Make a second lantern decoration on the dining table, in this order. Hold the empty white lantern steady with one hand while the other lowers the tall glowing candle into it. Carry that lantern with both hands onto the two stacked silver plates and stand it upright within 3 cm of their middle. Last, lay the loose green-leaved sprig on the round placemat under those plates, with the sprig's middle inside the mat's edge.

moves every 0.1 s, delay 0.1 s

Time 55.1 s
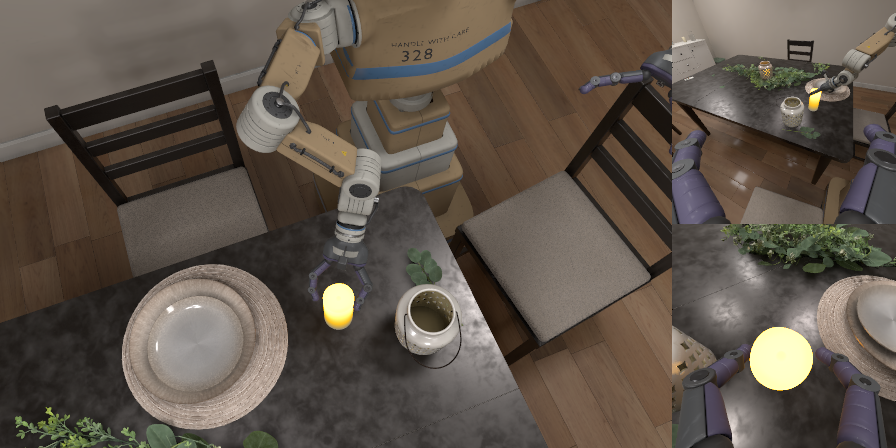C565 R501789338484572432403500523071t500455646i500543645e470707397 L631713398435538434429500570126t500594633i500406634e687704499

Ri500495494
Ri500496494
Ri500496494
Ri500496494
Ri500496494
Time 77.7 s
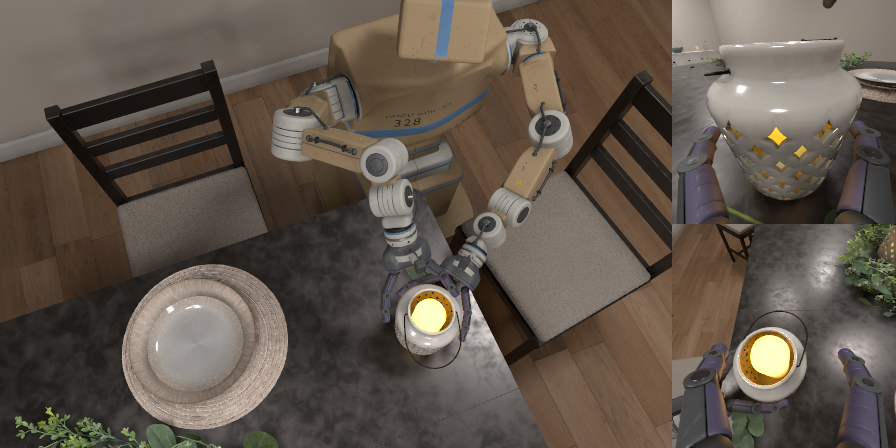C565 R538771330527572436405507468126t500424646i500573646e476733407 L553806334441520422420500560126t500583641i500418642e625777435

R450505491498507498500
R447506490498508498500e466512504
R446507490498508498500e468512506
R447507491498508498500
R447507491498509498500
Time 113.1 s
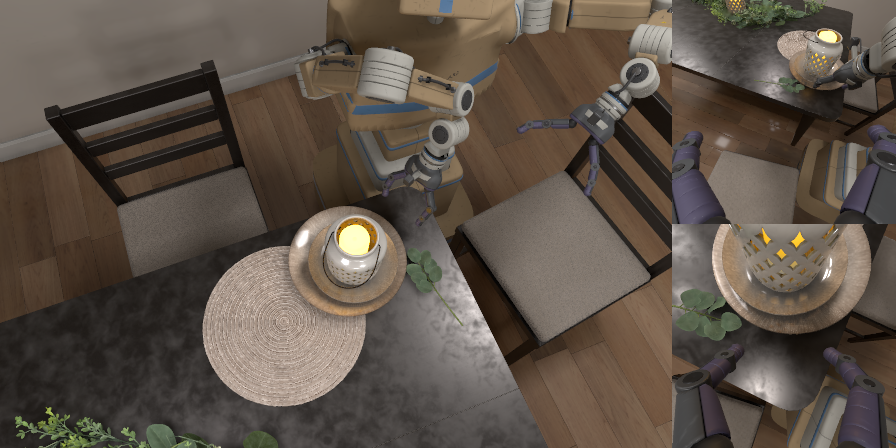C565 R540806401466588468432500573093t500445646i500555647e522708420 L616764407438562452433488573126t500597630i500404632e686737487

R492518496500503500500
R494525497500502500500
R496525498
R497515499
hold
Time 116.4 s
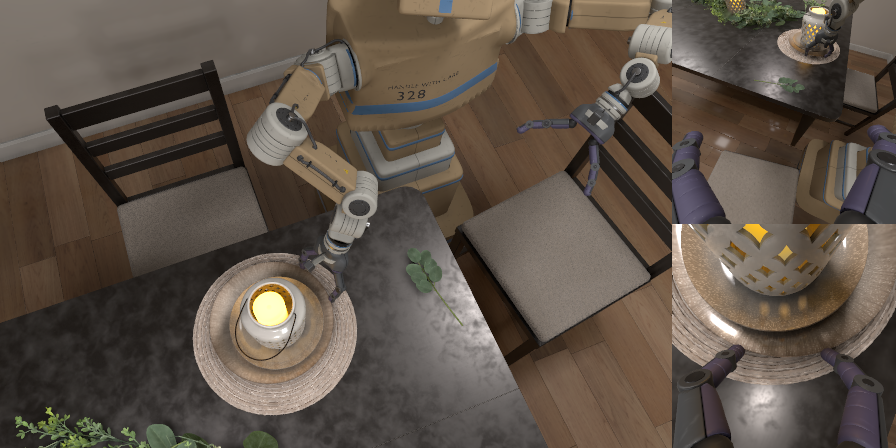C565 R488816357470592474435500576090t500445646i500552647e471724400 L616764407437562452433488573126t500597630i500404632e686737487

R501488502t500501500
R505484506t500502500i500500501
R511479510t500499500i500504500e509485506
R513475512e511482508
R509481509
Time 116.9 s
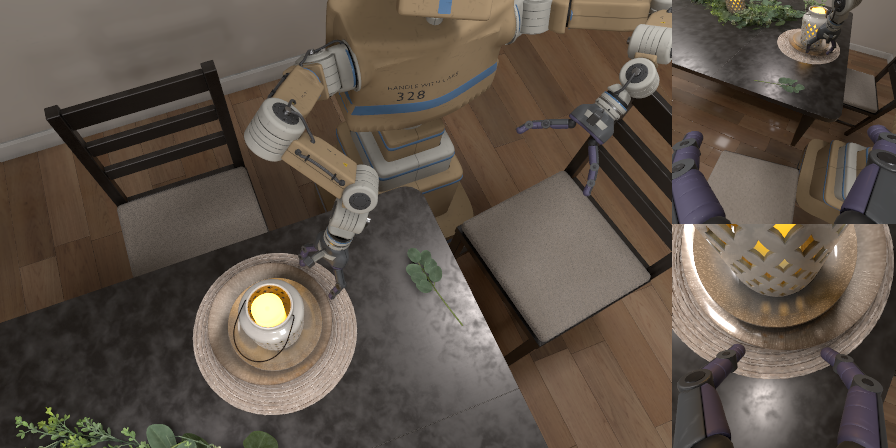C565 R491809360470592474434500575090t500446646i500553647e473718403 L616764407438562452433488573126t500597630i500404632e686737487

Ri500501500
R500498501
hold
R500499501
hold
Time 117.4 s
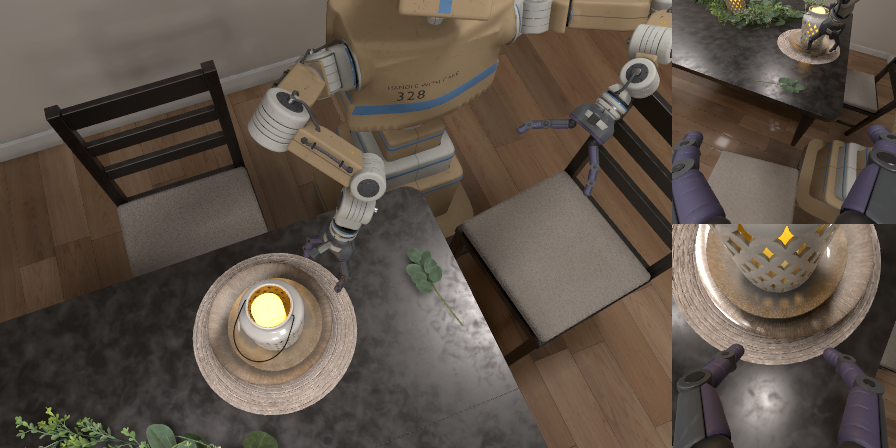C565 R493806361470592474435500576093t500445646i500555647e473717404 L616764407438562452433488573126t500597630i500404632e686737487

R501499501
R501499502
hold
hold
hold
R499499495497489502500t500512498i500489499
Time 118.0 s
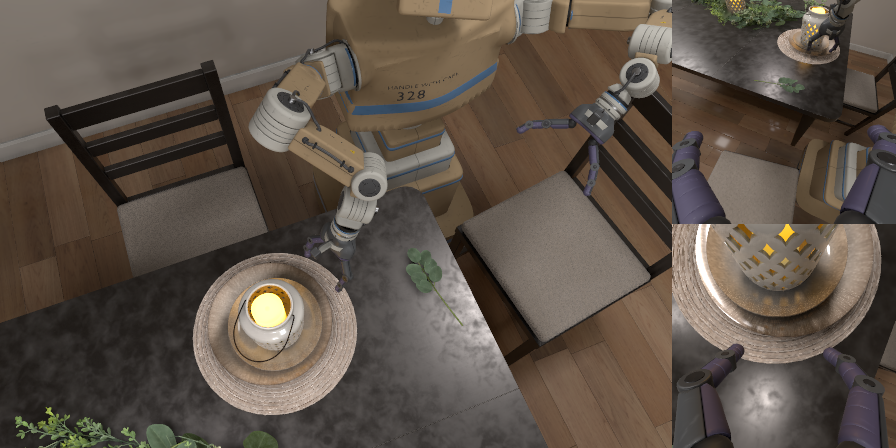C565 R493806361470592474435500576093t500445646i500555647e474717404 L616764407438562452433488573126t500597630i500404632e686737487

R499500490495478504500t500512497i500488499
R500501488495474505500t500511497i500488496
R502501487495476505500t500505497i500487488
R508500486495477505500t500504495i500487485e496508496
R514500485495479505500t500510491i500489488e501510493
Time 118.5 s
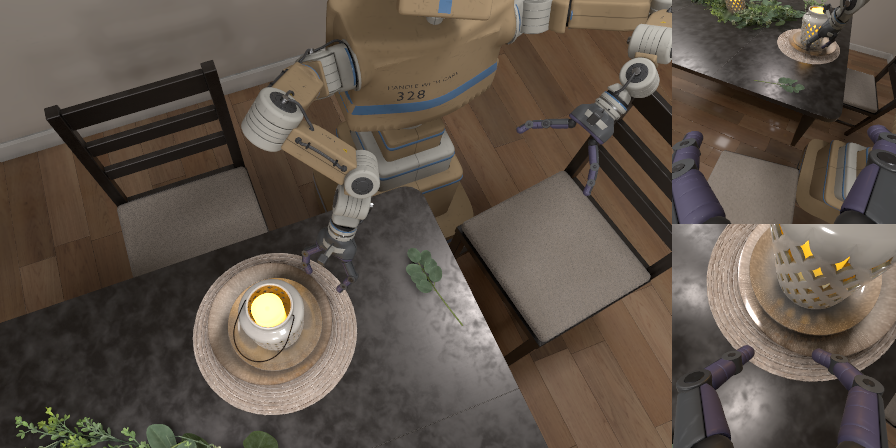C565 R495807354477587456410498544059t500459642i500535637e470718404 L616764407438562452433488573126t500597630i500404632e686737487

R524501483494480506500t500512488i500490494 L500499501
R532501480493481506500i500490498e521509489
R534500481494483505500t500505495i500495500e521512488
R530500484495486504500t500503499i500495500e518511490
R519499491t500504500i500495500
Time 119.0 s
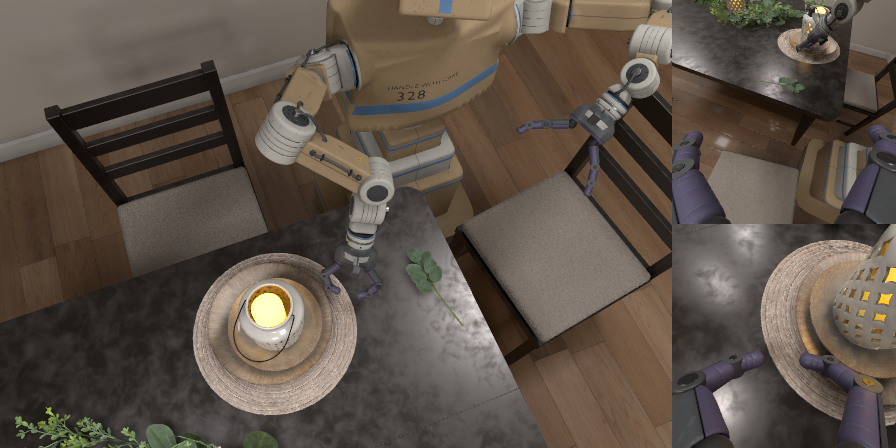C565 R509807344484580442401491514035t500472630i500524631e478723399 L616764407438562452433488573126t500597630i500404632e686737487

R506499498499497501500t500506500
Rt500504499i500498499
Rt500508497i500492496
Rt500503500i500499500
R500499501t500501501
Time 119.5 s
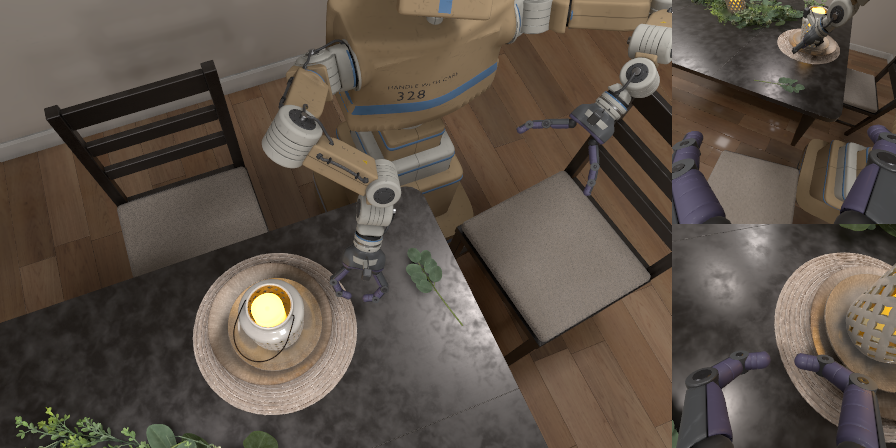C565 R511808343485580441401490512019t500480629i500516629e479723399 L616764407438562452433488573126t500597630i500404632e686737488

Rt500502499i500494498
Rt500500501i500502501
hold
hold
hold
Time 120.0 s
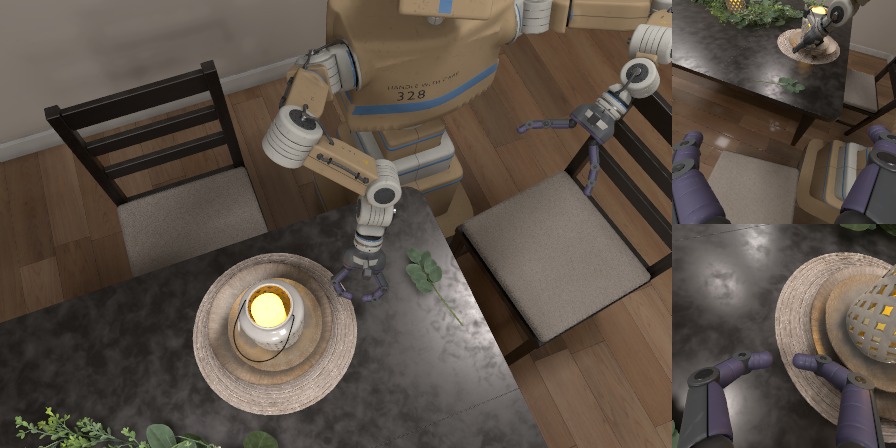C565 R511808343485580441401490512022t500480630i500518630e479723399 L616764407438562452433488573126t500597630i500404632e686737488

hold
hold
R498498501
hold
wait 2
R499514499
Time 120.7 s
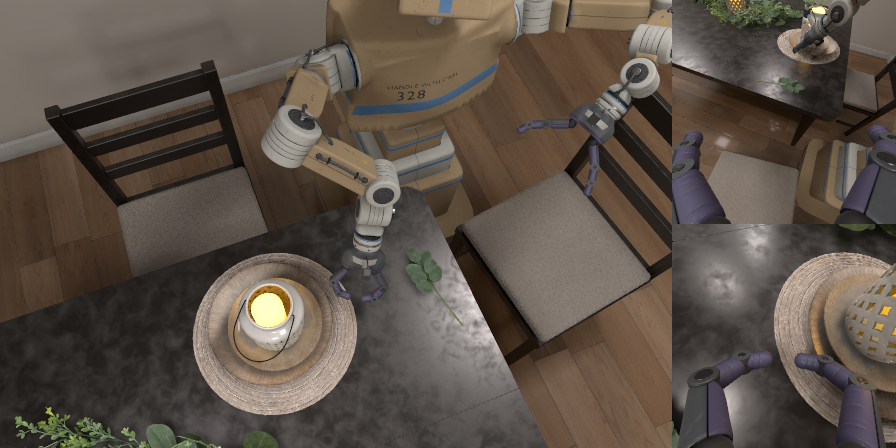C565 R511807343485580441401490512022t500480630i500519631e479723399 L616764407438562452433488573126t500597630i500404632e686737488

R498528497e500527487
R498530497
R497523498
R497515500
R495510500e496513496
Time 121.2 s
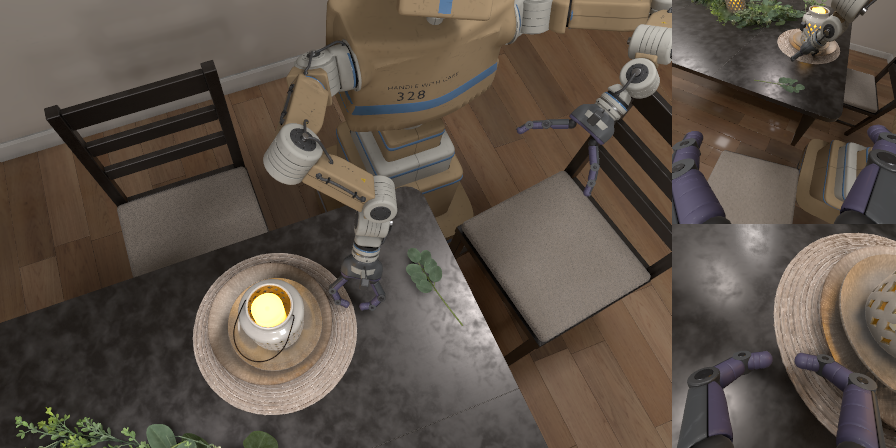C565 R510820342485580441401490512022t500480630i500519631e479733395 L616764407438562452433488573126t500597630i500404632e686737488

R493505499e491513497
R489501499
R483500498
R478499497
R468499494t500501499e470511505
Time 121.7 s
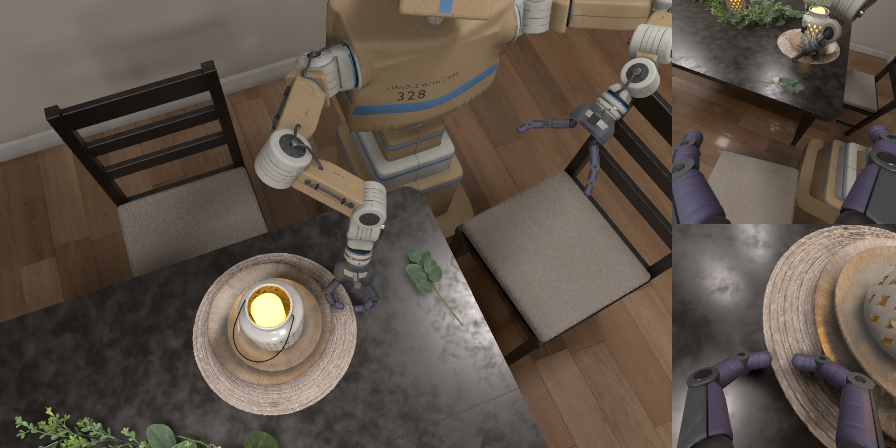C565 R505822341486579441401491512020t500478631i500514629e472736395 L617764407437561452433488573126t500597630i500404632e686737488

R461500493t500503499i500507503e462515508
R458501493t500504498i500508503e462513511
R459500493t500505498i500509503e462514514
R459500493i500510503
R458500493t500505498i500510503
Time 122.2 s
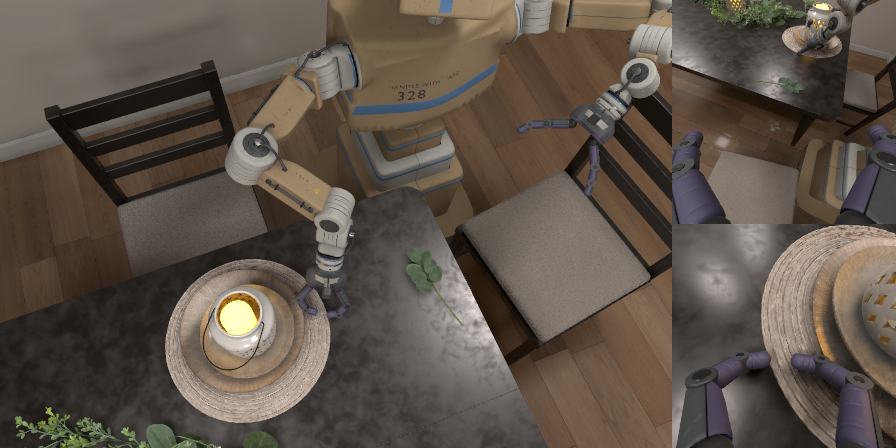C565 R487822337486580441401491512020t500479630i500516629e454742400 L616764407437561452433488573126t500597630i500404632e686737487

R458500493t500505498i500510503e469515517
R460500494i500510503
R465500495
R470500495
R477499497
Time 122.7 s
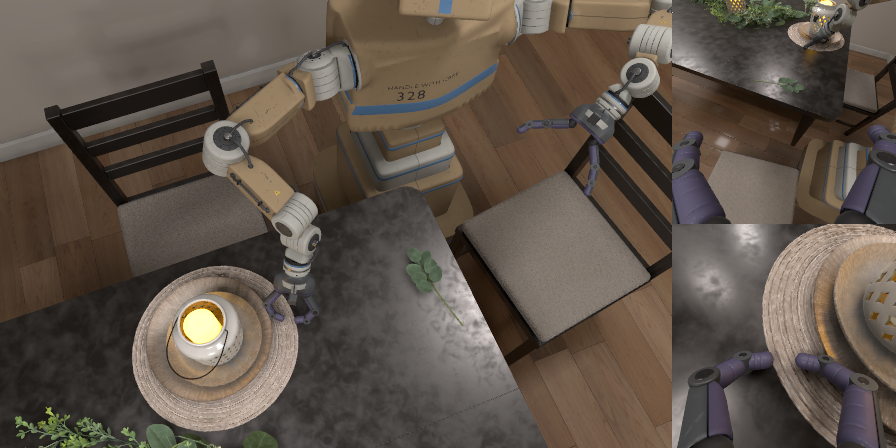C565 R471822334485580441401491512022t500481629i500520631e441748408 L616764407437562452433488573126t500597630i500404632e686737487

R482498498
R491495500
R496490501t500502500i500506502
R503484502t500498501
R507480504t500497501
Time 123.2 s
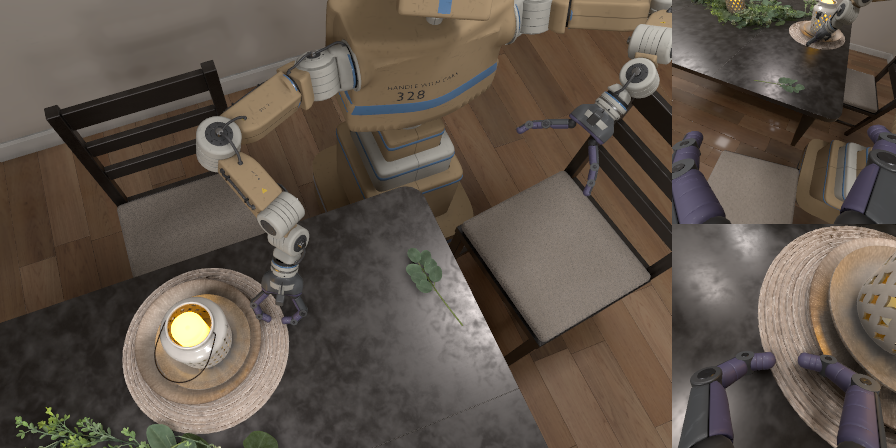C565 R466819334485579441401491512025t500483629i500525632e439747410 L616764407438562452433488573126t500597630i500404632e686737487

R511473506i500496499
R511469506i500494498e506485498
R508479504e506486498
R503491502
hold
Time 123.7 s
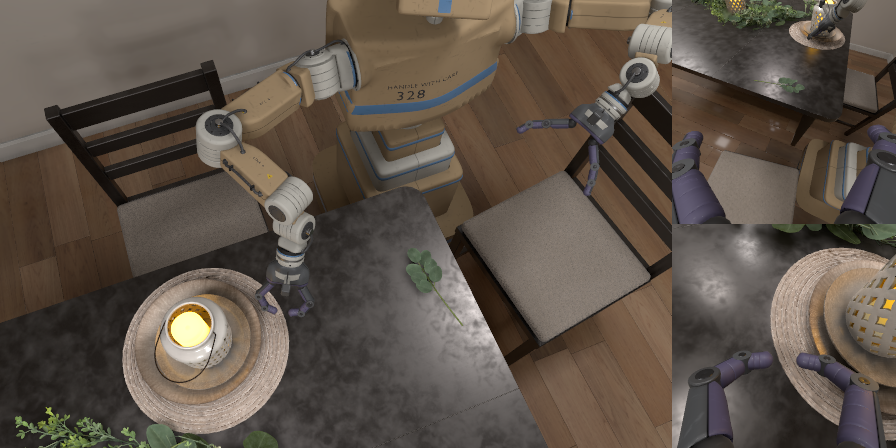C565 R470809335485579441401491512023t500480630i500520631e441742410 L616764407438562452433488573126t500597630i500404632e686737488

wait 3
R501498502
hold
hold
R501498501
hold
hold
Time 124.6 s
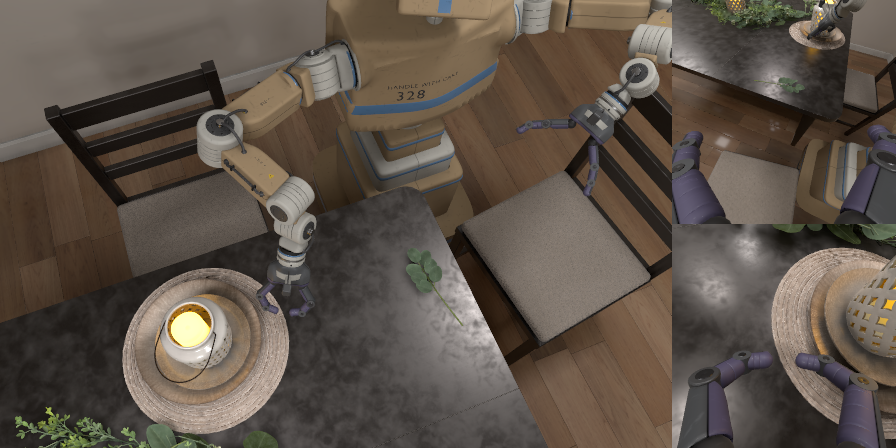C565 R471809335485580441401491512023t500480630i500520631e441742410 L616764407438562452433488573126t500597630i500404632e686737487

R516498506499495499500
R534498511499489499500
R546498515499485498500
R548497515499485498500
R548498516499485498500
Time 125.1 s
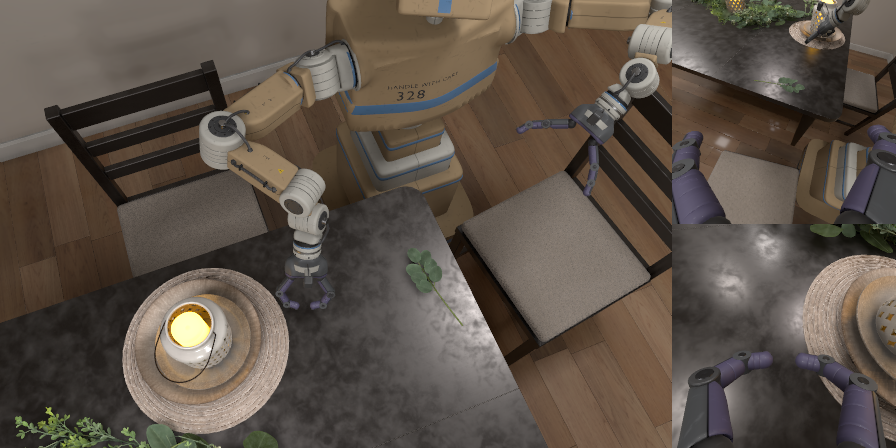C565 R487809340498579438400493494023t500480630i500520631e443741408 L616764407438562452433488573126t500597630i500404632e686737487

R549498515499484498500
R549498515499484498500e516494490
R549498515499484498500e517493490
R549497514498485498500e519495489
R550498514498485498500e521497488
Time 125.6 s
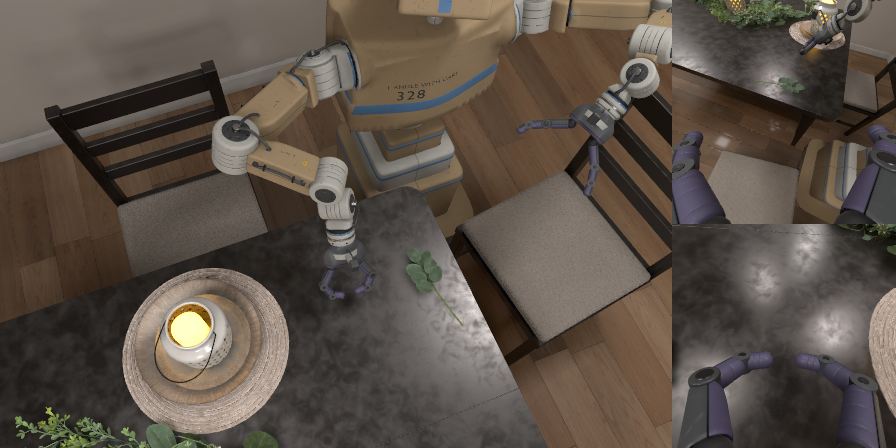C565 R513808347517577438406495467023t500480630i500520631e452738403 L616764407438562452433488573126t500597630i500404632e686737487

R550498513499486497500e523498488
R550498512499487497500
R549498510498489497500
R550497509498491497500
R551497506498494496500
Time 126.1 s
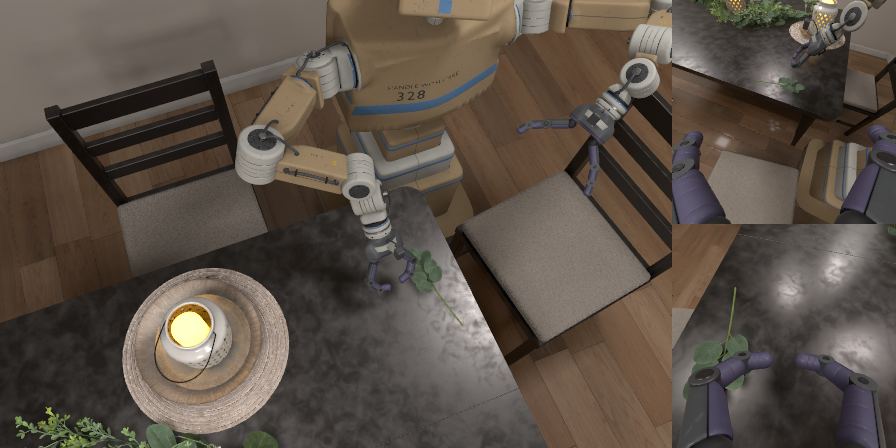C565 R540808353533574442414497448023t500480630i500520631e466737396 L616764407438562452433488573126t500597630i500404632e686737487

R550497503497497496500
R545498502497499496500
R537498502497499496500e533500495
R522498502
R507497501499500499500
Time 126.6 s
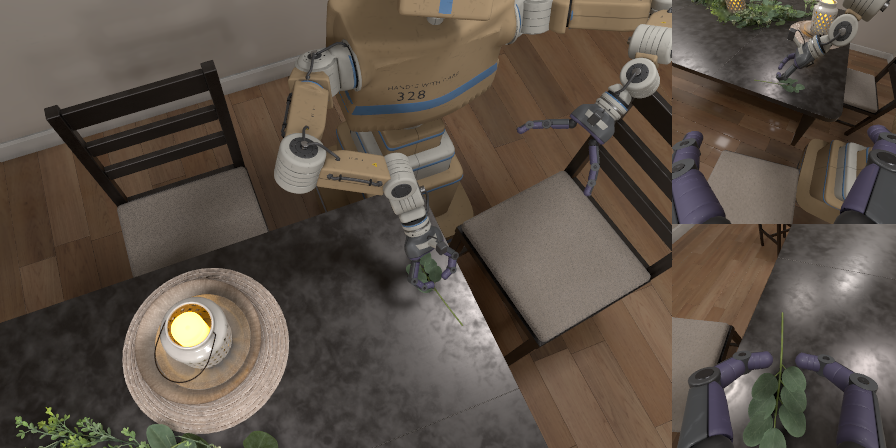C565 R561807354539570440416500446023t500480630i500520631e483737393 L616764407438562452433488573126t500597630i500404632e686737487

hold
hold
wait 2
R498499500
hold
hold
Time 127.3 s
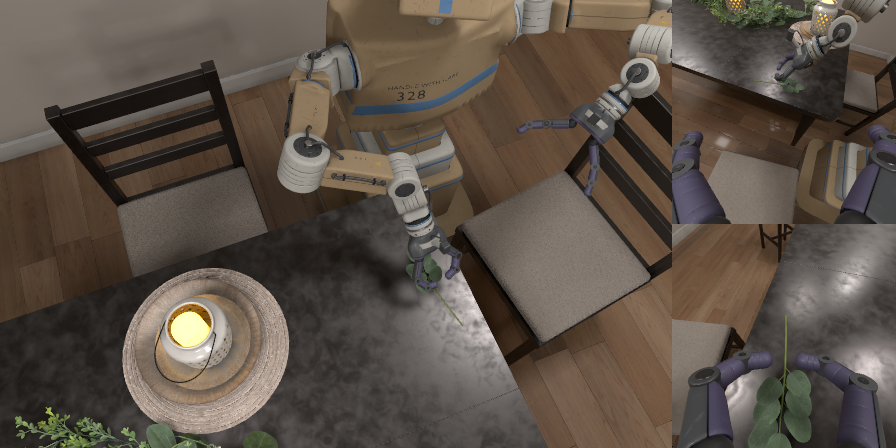C565 R561807353539570440416500446023t500480630i500520631e483737393 L616764407438562452433488573126t500597630i500404632e686737488

R499499501
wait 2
R500514497
R502528494
R502532493
R502525495
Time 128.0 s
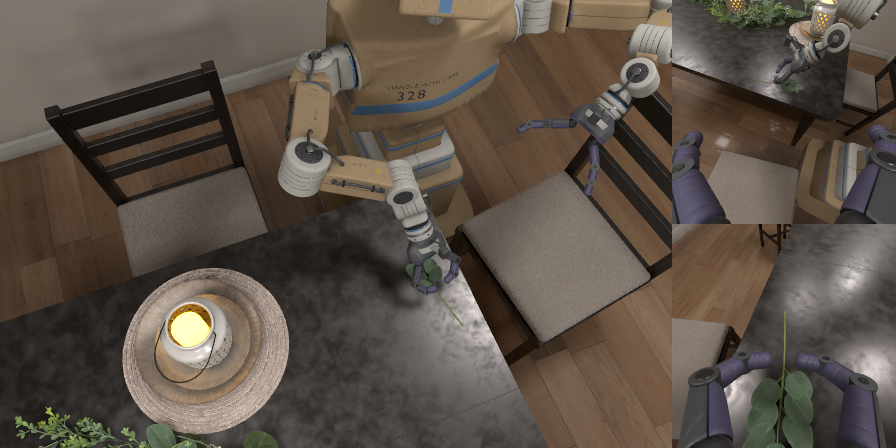C565 R562815351539570440416500446023t500480630i500520631e485743391 L616764407438562452433488573126t500597630i500404632e686737487

R502519497
R501513499
R500506500
hold
Ri500498499
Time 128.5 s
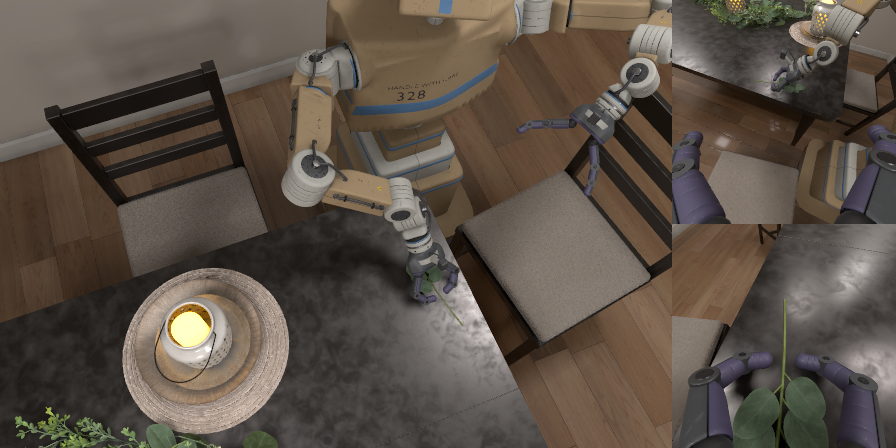C565 R563823350539569439416500446022t500480630i500519630e485748390 L616764407438562452433488573126t500597630i500404632e686737488

Rt500502499i500494498
Rt500504498i500491496
R499502501t500504498
R499503501t500498502i500504502
R499503501
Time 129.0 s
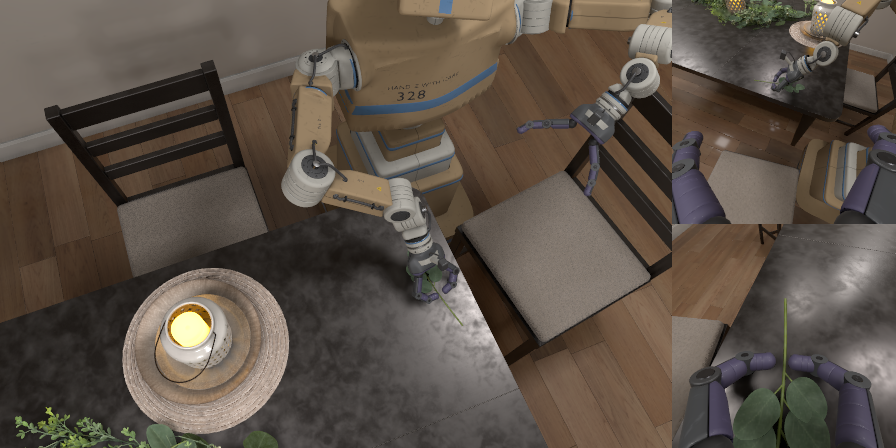C565 R563823350539569439416500446012t500483627i500512627e486748390 L616764407438562452433488573126t500597630i500404632e686737488

Rt500495504
Rt500495504i500506503
Rt500494504i500506503
R499499500500500500500t500494504i500506503
Rt500493505i500507504
hold
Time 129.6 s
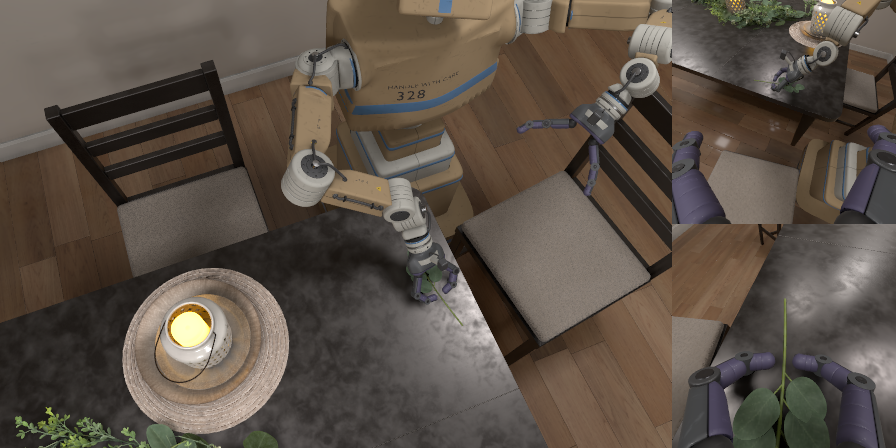C565 R563823350539569439416500446021t500481629i500519630e485748390 L616764407437562452433488573126t500597630i500404632e686737487

hold
Rt500496503
hold
R500503502
R500505502t500497502i500502501
R500506503500500501500t500498502
hold
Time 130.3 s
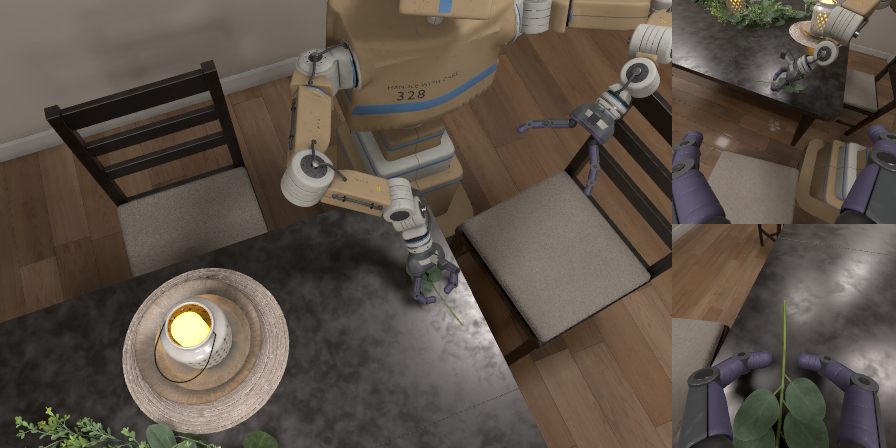C565 R563822350539569439416500446025t500479630i500521631e485748390 L616764407438562452433488573126t500597630i500404632e686737487

Ri500501501
Ri500500501
Ri500499501
R499504502
R499502502i500498501
R499501502
Ri500498501
Rt500498502
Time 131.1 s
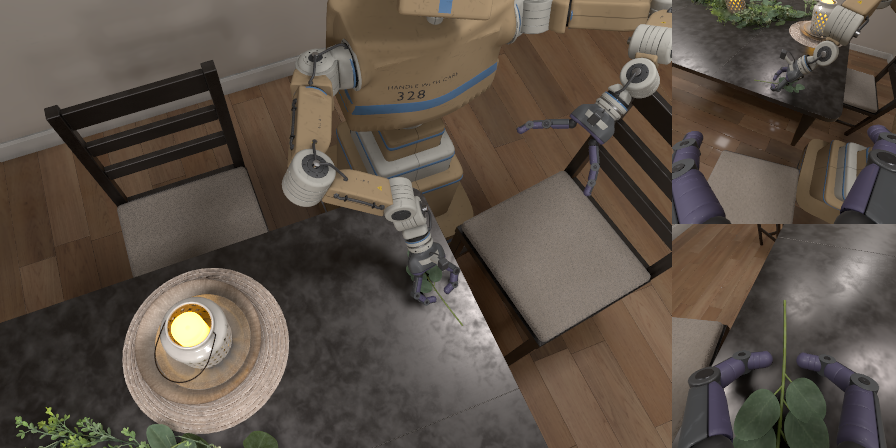C565 R563822350539569439416500446024t500479631i500520631e486748390 L616764407438562452433488573126t500597630i500404632e686737487

Ri500498500
hold
hold
hold
Rt500499501
Ri500499499
hold
hold
hold
Ri500501500
Rt500498501
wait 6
R499497502
R499493502
R499488501t500499501
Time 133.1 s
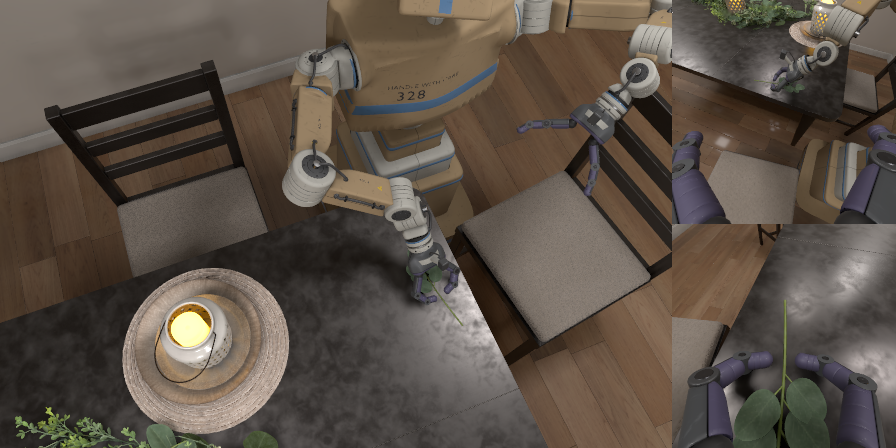C565 R563822350539570439416500446023t500479631i500519631e486747390 L616764407438562452433488573126t500597630i500404632e686737487

R499484501t500501499
R499480501
R500476501
R500470501
R500467501
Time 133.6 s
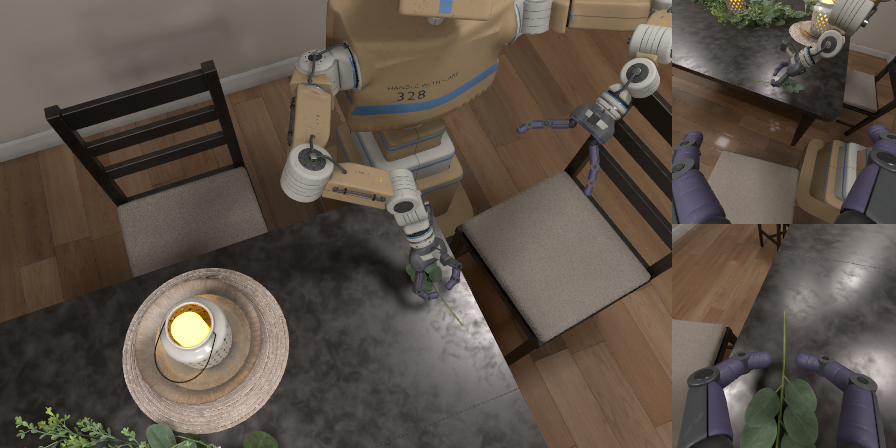C565 R563813350539569439416500446023t500480630i500519631e485741392 L616764407438562452433488573126t500597630i500404632e686737488

R499476501
hold
hold
hold
hold
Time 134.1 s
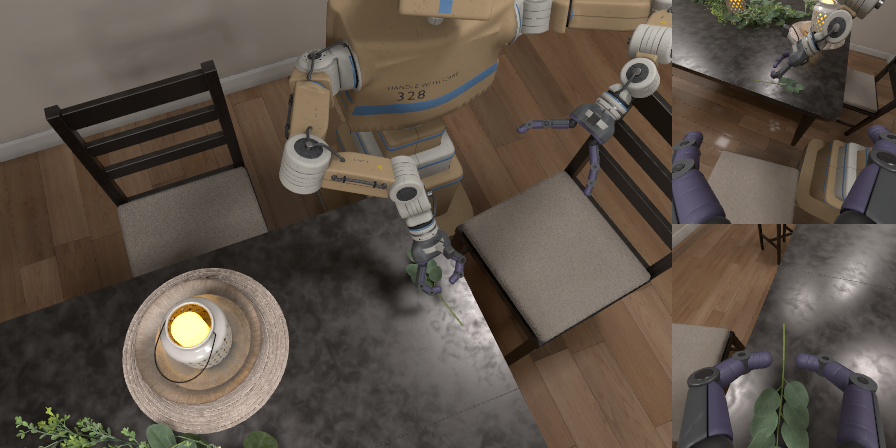C565 R563806350538569439416500446023t500480630i500519631e484737393 L616764407438562452433488573126t500597630i500404632e686737487

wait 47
R500501501
R500515500
R499530500501499500500
R498535500
R499528500
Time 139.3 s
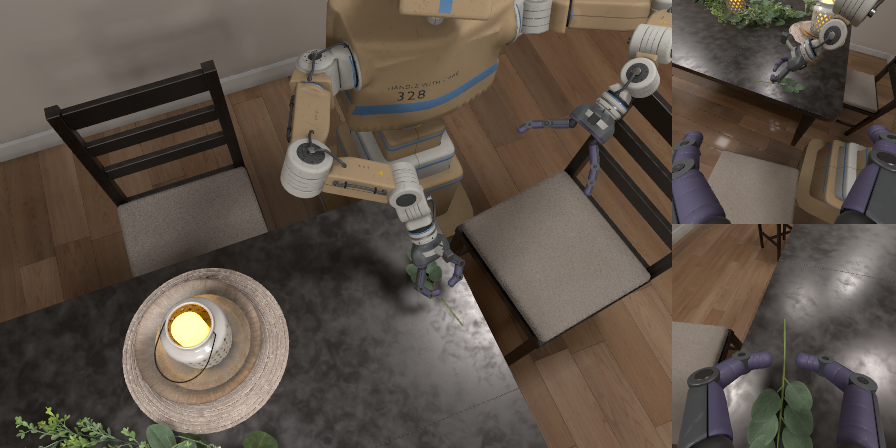C565 R563814350539570440416500446023t500480630i500519631e485744391 L616764407438562452433488573126t500597630i500404632e686737488

R500521500
R500515500
R500508500
hold
R499500501
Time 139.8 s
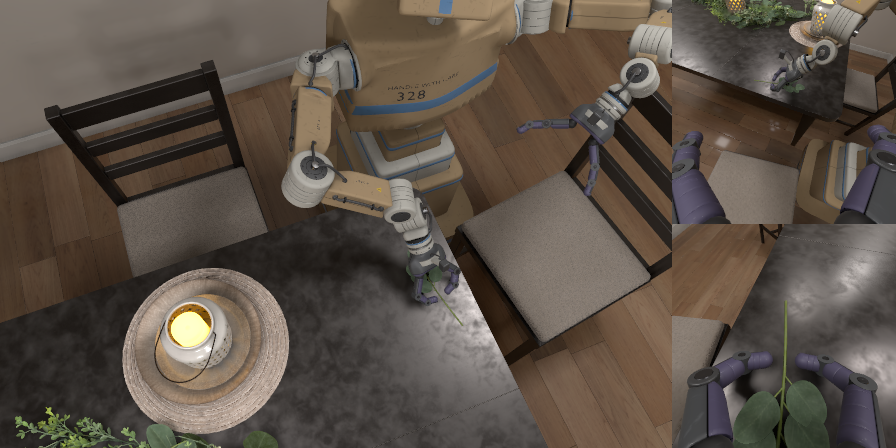C565 R563823349539570440416500445023t500480630i500519630e485749390 L616764407438562452433488573126t500597630i500404632e686737488

hold
hold
Rt500500501
hold
Ri500500501
Rt500500501
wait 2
Rt500497501i500503501
R499499500t500496501
Ri500504501
Rt500496501
hold
Ri500503500
Rt500505500i500496500
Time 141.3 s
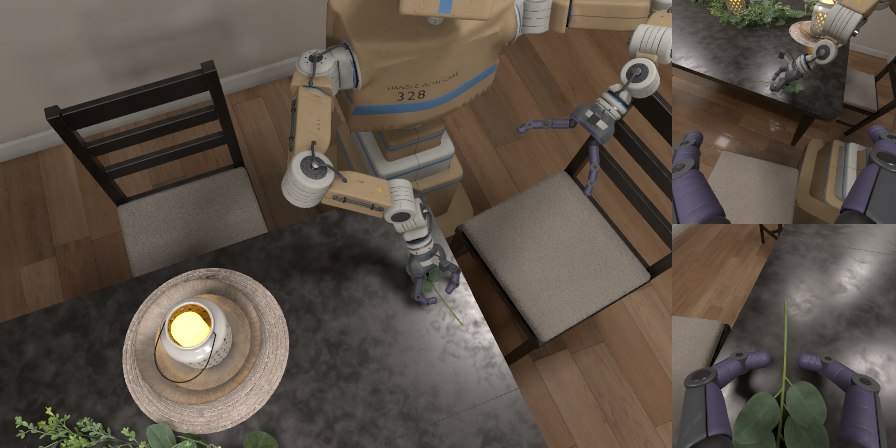C565 R563822349539570440416500445029t500477630i500522631e485749390 L616764407438562452433488573126t500597630i500404632e686737487

Rt500506500i500495500
hold
Rt500503500i500495500
Rt500502500i500495500
Ri500495500
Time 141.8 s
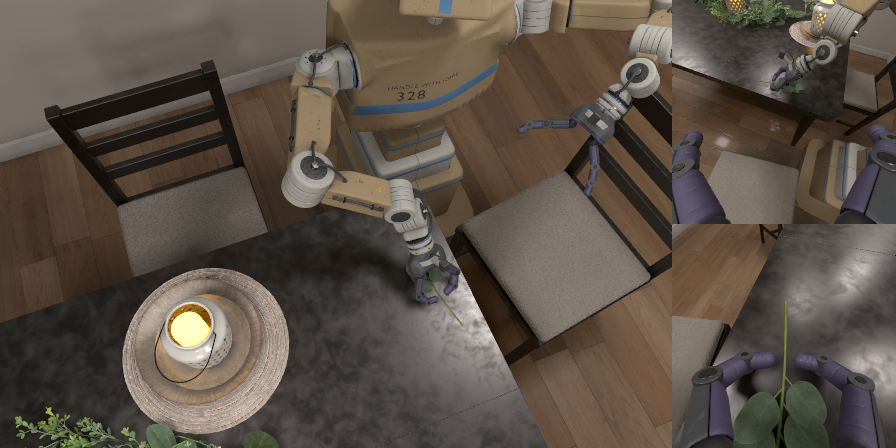C565 R563822349539570440416500445016t500483630i500516631e485749390 L616764407438562452433488573126t500597630i500404632e686737487

Rt500503500i500495500
R499499501t500503500i500495500
Rt500504500i500495500
Rt500504500i500495500
Rt500504500i500495500
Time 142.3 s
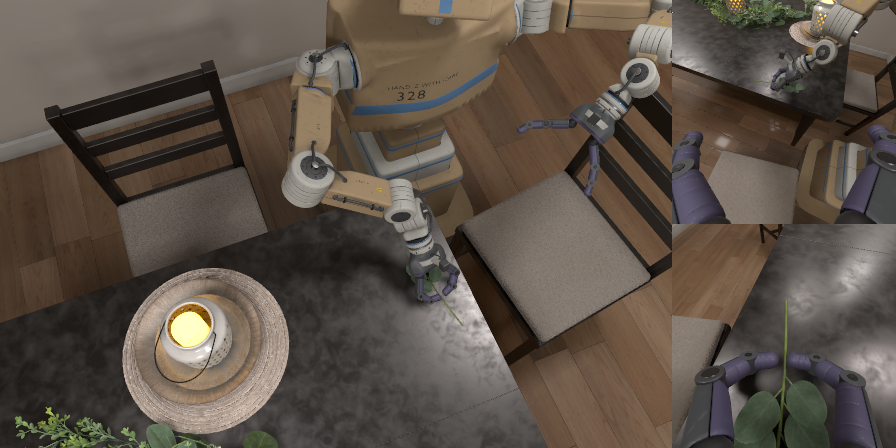C565 R563823349539570440416500445005t500487630i500509631e485749390 L616764407438562452433488573126t500597630i500404632e686737488

Rt500504500i500495500
Rt500504500
Rt500504500
Rt500499500i500499499
Rt500502498i500493496
Rt500506495i500488492
Rt500509494i500485490
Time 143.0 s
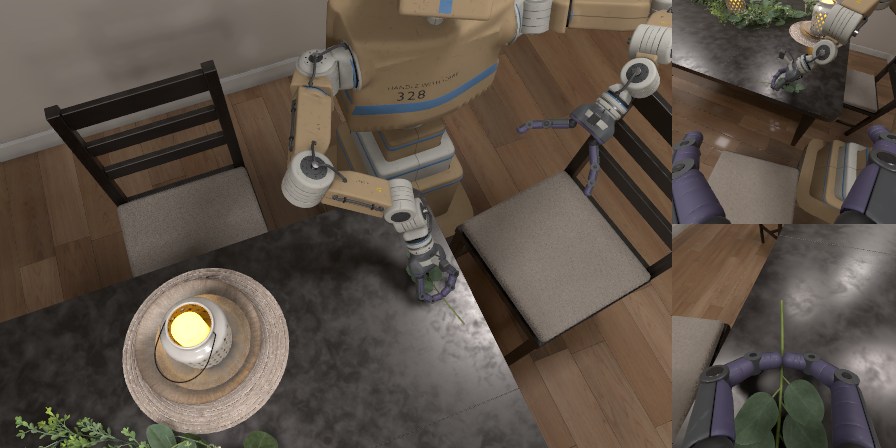C565 R563823349539570440416500445000t500490630i500505631e485749390 L616764407438562452433488573126t500597630i500404632e686737487

hold
Rt500506496i500489493
Rt500504498i500493496
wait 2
R499495501
R499491501
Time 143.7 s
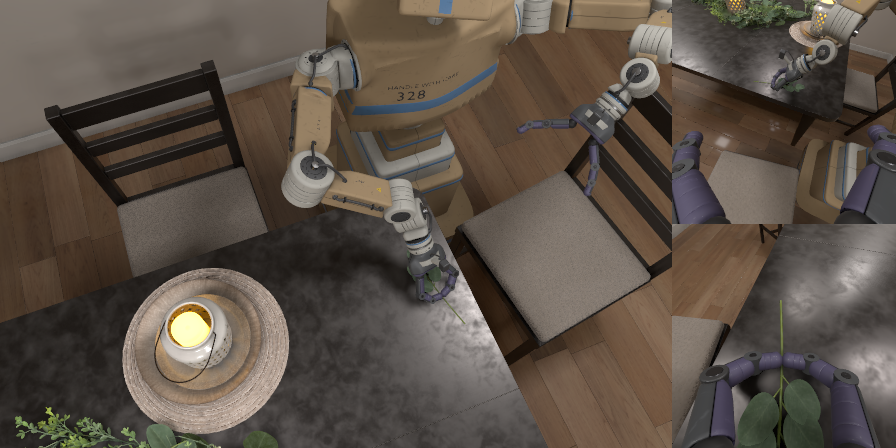C565 R563822349539570440416500445000t500491630i500505631e485748390 L616764407438562452433488573126t500597630i500404632e686737488

R500487501e502491501
R500484501
R500480501
R499476500
R499469501
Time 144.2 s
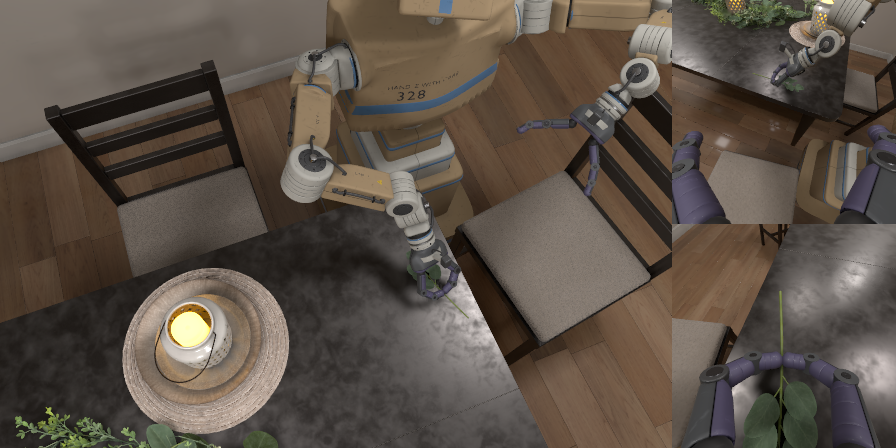C565 R563814349539570440416500445000t500491630i500505631e485743391 L616764407438562452433488573126t500597630i500404632e686737488

R499467501
R500478501
R500490501
hold
hold
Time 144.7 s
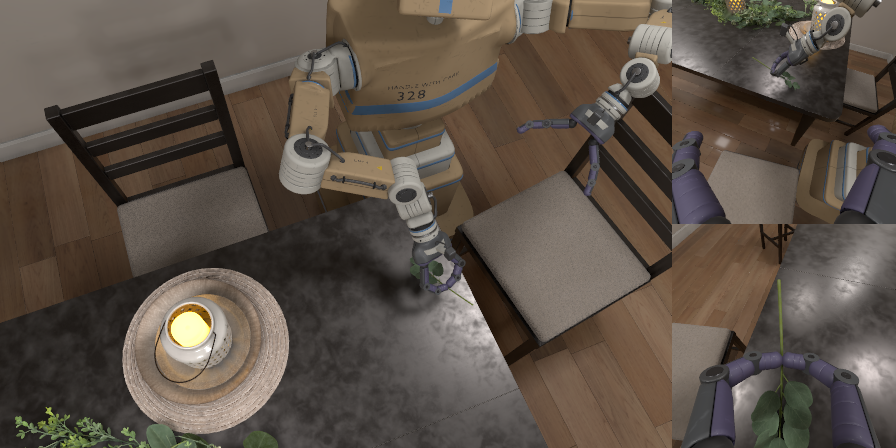C565 R563805349539570440416500445000t500490630i500505631e484737393 L616764407437562452433488573126t500597630i500404632e686737488

R481499494500503500500
R463498488500506500500
R451497484500508500500
R449497483500508500500
R448498483500508500500e465502509
